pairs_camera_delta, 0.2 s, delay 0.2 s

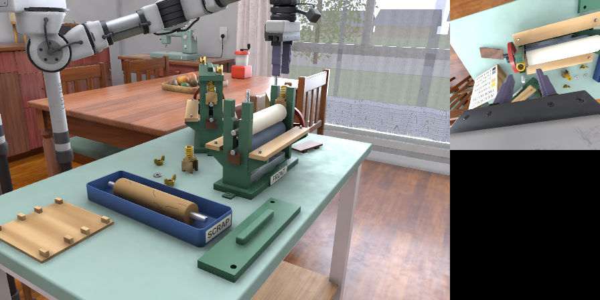R 144 -206 971, -1 95 33, -53 27 -80, 46. Base. Camera 1229, 1 -94 -33

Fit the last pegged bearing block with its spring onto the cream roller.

position x=-81 y=+9 z=-24 rotation rx=+0.0 ry=-0.1 rz=+0.1
